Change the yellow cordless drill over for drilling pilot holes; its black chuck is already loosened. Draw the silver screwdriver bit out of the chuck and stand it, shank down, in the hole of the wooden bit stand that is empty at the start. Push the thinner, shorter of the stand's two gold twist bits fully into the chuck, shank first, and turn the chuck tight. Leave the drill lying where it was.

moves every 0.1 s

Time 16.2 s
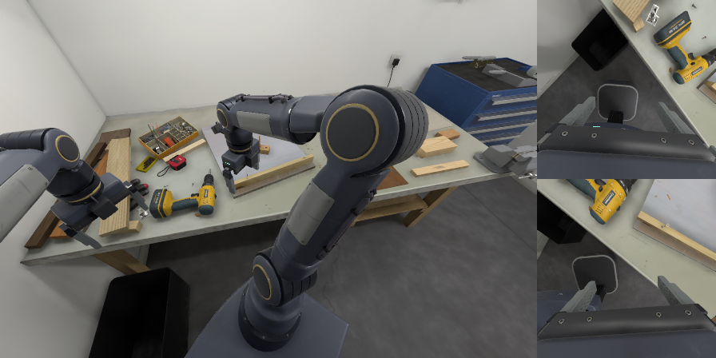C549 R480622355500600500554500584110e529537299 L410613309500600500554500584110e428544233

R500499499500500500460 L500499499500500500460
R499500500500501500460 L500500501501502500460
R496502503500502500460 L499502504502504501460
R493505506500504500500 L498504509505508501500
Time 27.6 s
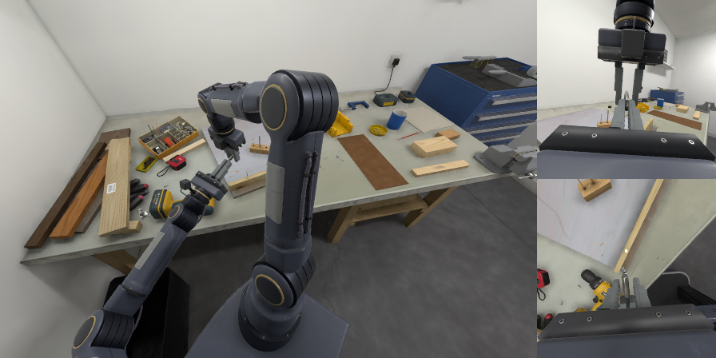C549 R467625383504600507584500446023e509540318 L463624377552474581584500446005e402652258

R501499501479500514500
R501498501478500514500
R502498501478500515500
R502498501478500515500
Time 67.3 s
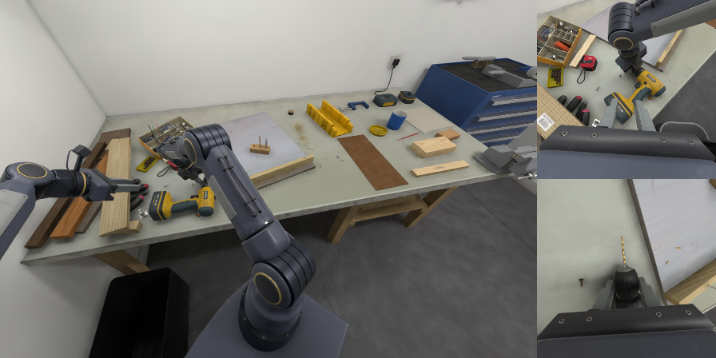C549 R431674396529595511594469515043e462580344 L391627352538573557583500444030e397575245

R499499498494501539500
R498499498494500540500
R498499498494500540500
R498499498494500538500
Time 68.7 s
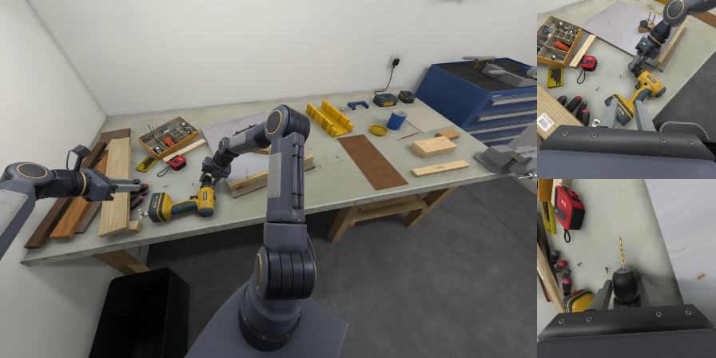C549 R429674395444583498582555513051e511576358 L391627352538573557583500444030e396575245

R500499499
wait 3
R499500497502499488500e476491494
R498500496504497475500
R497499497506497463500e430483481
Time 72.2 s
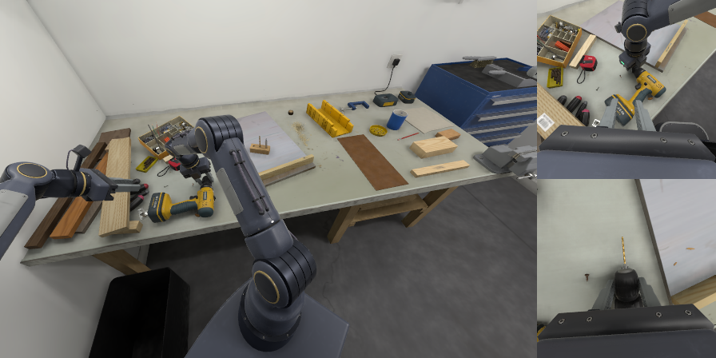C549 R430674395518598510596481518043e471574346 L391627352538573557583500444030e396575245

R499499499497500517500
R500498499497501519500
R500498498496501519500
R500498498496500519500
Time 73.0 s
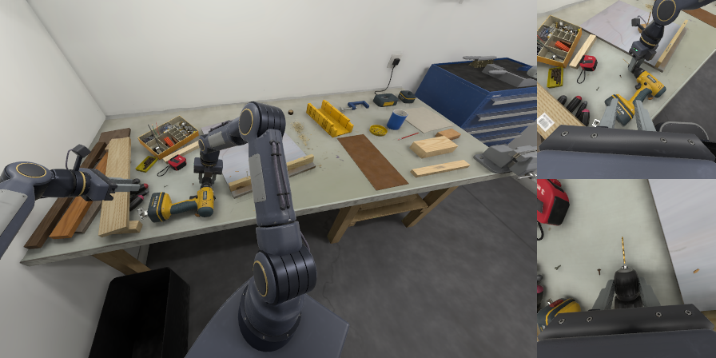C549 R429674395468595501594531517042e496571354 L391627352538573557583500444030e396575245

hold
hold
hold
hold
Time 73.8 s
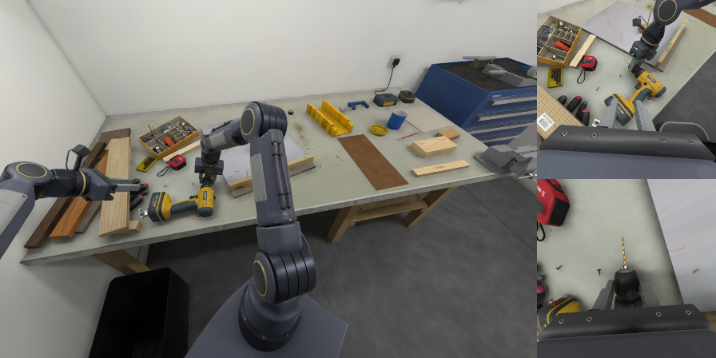C549 R429674395468595501593532517042e497571354 L391627352538573557583500444030e396575245

R499498498499499508500
hold
R499498499
hold
R499498499500500502510
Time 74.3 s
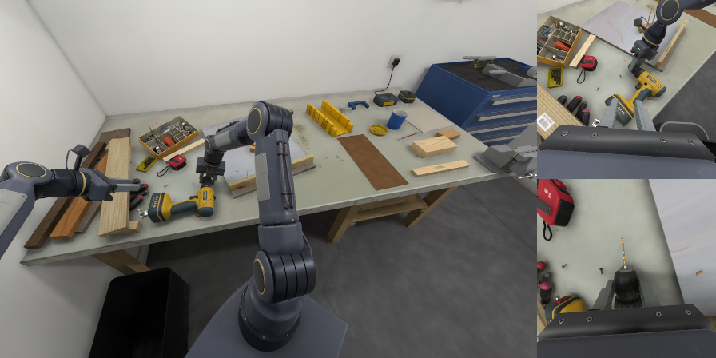C549 R429674395463593500591537517042e499572355 L391627352538573557583500444030e396575245

R500498499500500502506
hold
hold
hold
hold
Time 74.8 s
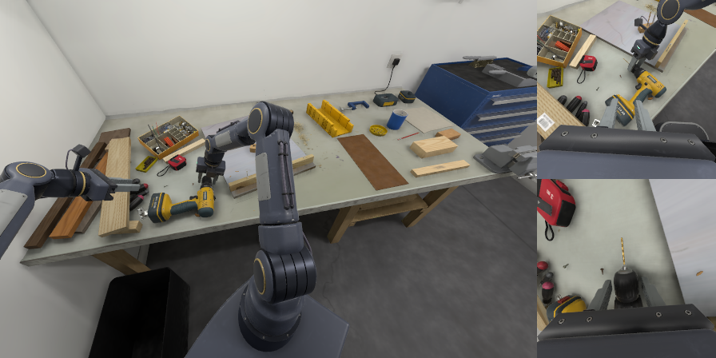C549 R429673395462592500591538517052e500572355 L391627352538573557583500444030e396575245

hold
hold
R500498498500500500505
R503491498
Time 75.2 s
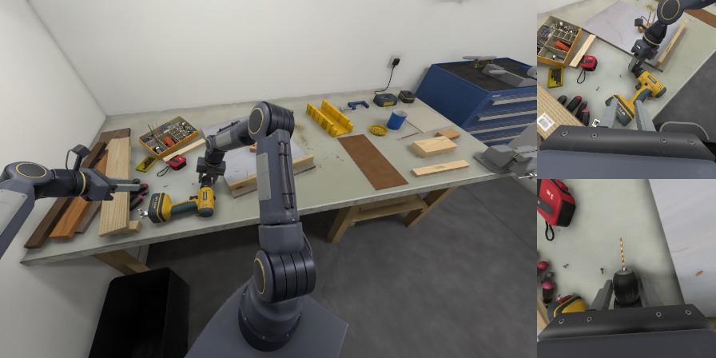C549 R429673395461592500591538517048e500572355 L391627352538573557583500444030e396575245

R505481499500500499500
R508468498501500497500
R507458497501499493500
R503457495502499488500
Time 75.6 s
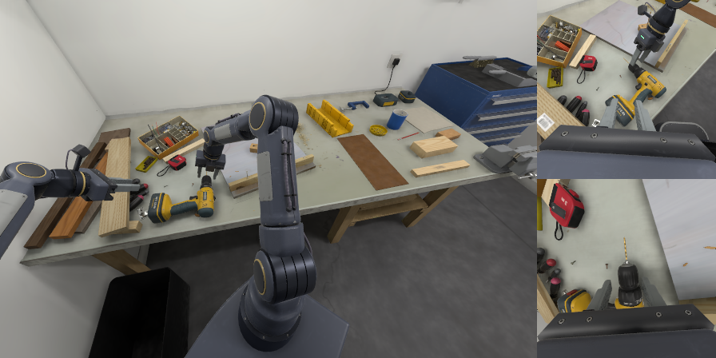C549 R431662395466594500592534517053e501565350 L391627352538573557583500444030e396575245

R498460495503500483500
R497463495504500482500
R497465495503500483500
R498472496502500486500
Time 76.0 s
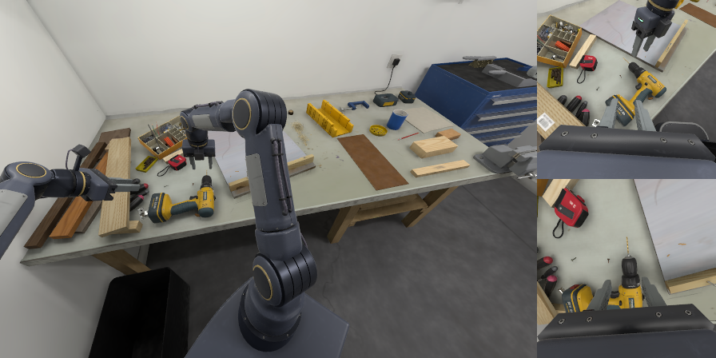C549 R431647393488599504598511519053e493559343 L391627352538573557583500444030e396575245

R498480496502500490500
R500491498501500495500
R500496498
hold
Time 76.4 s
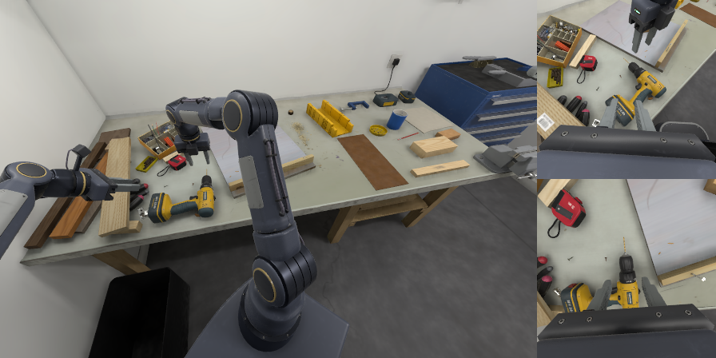C549 R430642393497600506598502519053e489558341 L391627352538573557583500444030e396575245

hold
hold
hold
hold
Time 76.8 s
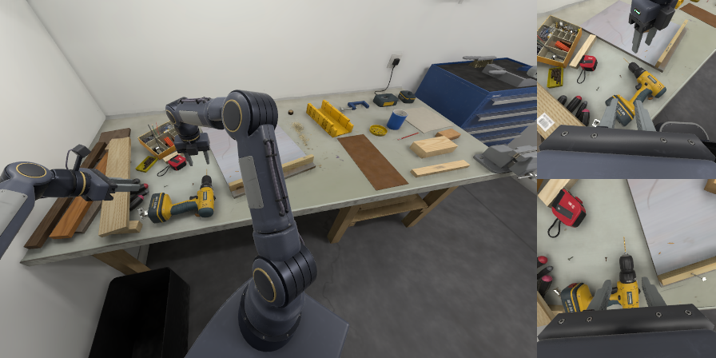C549 R430642392497600506598502519053e489558341 L391627352538573557583500444030e396575245

hold
hold
hold
hold
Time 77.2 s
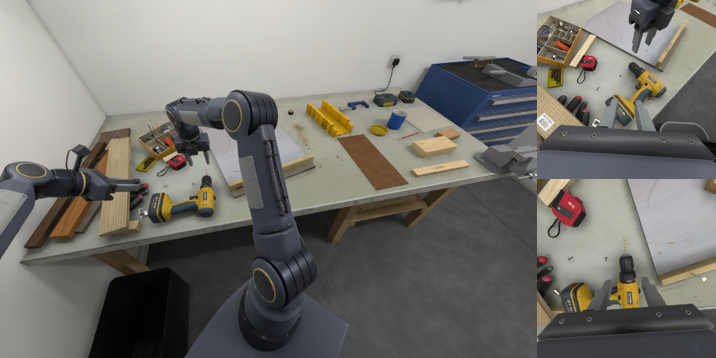C549 R430642392497600506598502519053e489558341 L391627352538573557583500444030e396575245

done
